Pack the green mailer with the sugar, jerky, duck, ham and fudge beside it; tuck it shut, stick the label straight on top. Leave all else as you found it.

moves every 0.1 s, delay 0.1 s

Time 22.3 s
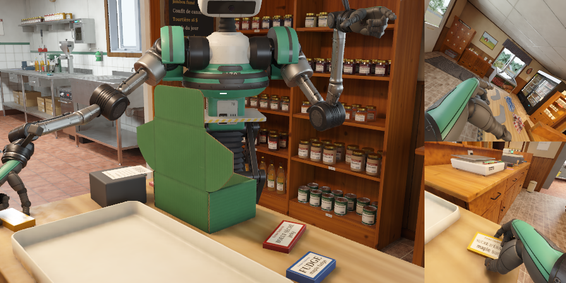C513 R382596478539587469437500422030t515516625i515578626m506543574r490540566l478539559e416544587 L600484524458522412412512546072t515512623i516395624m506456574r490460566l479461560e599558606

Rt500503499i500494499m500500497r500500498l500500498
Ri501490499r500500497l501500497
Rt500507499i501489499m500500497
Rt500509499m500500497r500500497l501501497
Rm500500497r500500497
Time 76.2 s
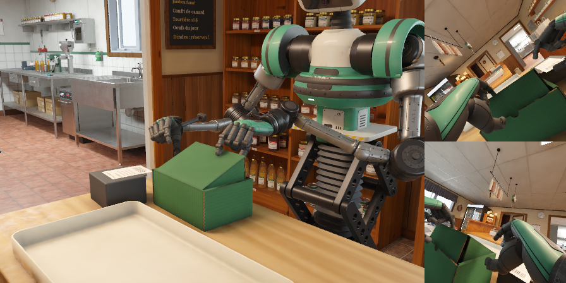C513 R470568529505551414470418450025t515518624i515573625m506544574r490540566l479539559e533570642 L510569501458583464563556554035t515487624i515417625m506457574r490460564l479460558e623571505

R479528506505529521500i500500501 L503519503507500491500i500504500r500500502l500501501
R477521499504522515500t500502500i500499500 L502521502504500495500
R478512493503513510500t500505499i500497499 L501518501502500498500i500504500
R486505493502506505500t500501500i500499499 L501511500501500499500i500505500
R495501497501502501500t500500501i500499500
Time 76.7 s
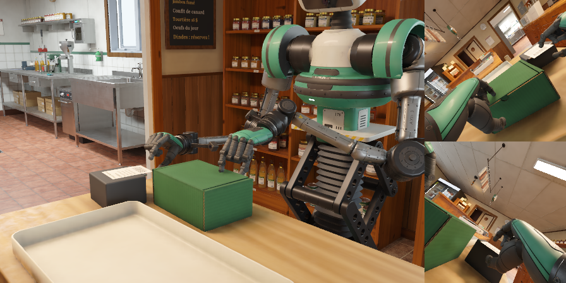C513 R457579530458550424476414456019t515522624i515569625m506544574r490540566l479539559e544577631 L512578503467590472569543558035t515487624i515417625m506457574r490460566l479461560e624572507

Rt500503500i500496500m500500499 Li501505500
Rt501509499i501492499m500500497r500500497l501500497 Li501506500
Rt500501500i500501500m500500501r500500501l500500501 L500502500
Rm500500501r500500501l500500501
R498500499t499501501i499499501 L500498500t500496500
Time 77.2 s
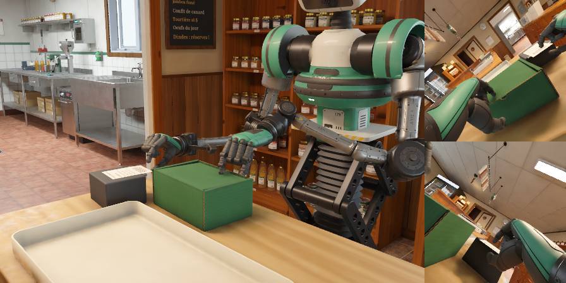C513 R457579529458551425476414456014t516526624i516566625m507544573r490540565l479539559e544577632 L512578503467590472569543558035t515487624i515417625m506457574r490460566l479461560e624572507

R490500494t500505500i500497500 L500485500500501499500t500491500i500510500e495496494
R484500490t500506500i500496500 L499473496500505500500t500489500i500512500e495492487
R485499489t500506500i500495500 L497469486500517500500t500489500i500512500
R489500491t500505500 L495473477500528500500t500490500i500512500
Rt500505500i500495500 L495478472500534501500t500492500i500506500
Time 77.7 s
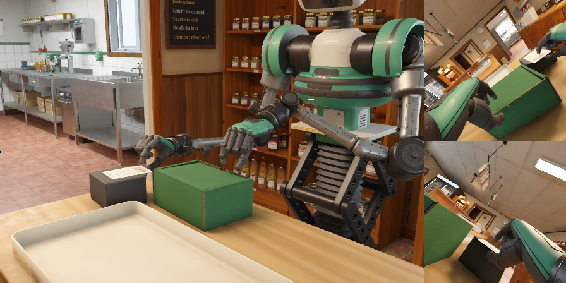C513 R451579526458550425475414456008t515531625i515563626m507544574r490540566l479539560e539576626 L511568500464590478578543547016t515475624i515431626m506457574r490460566l479461560e625566497

Rt500505500i501495500 L495482471501534502500t500497500i500505500
Rt500505500i501495500 L495485473501533502500i500503499
Rt500505500i501495500 L494486474501531502500t501496498i501508498m500500499r500500499l500500499
Rt500505500i501495500 L494486474501529502500t500498500i500501500m500500501r499500500l501500500e500468475
Rt499505500i500495500 L494486473501529502500e489480486
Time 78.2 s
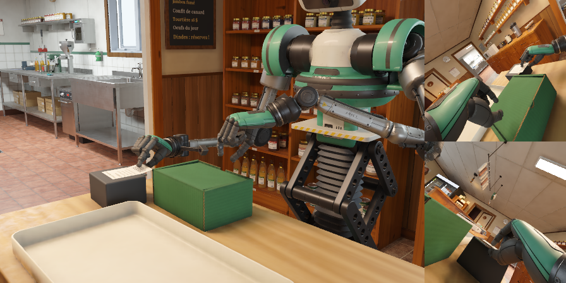C513 R451579525458551425475414456000t515538625i516556626m507544574r490540566l479539560e539576626 L508560487456590502590544497005t515469624i516441624m506457574r490460566l478461559e632548478

Rt500503499i500497499 L494486475501528502500m500500501e479488493
Rt501507497i501493497m500500499r500500499l500500499 L494487479501525502500i500498500
Rt501512495i502488495m500500497r500500497l501500497 L495489486500519502500i500499500r501500500
Rt502514494i503485494 L498494494500510501500
Rt501513495m500500497r500500497l501501497 L500498499
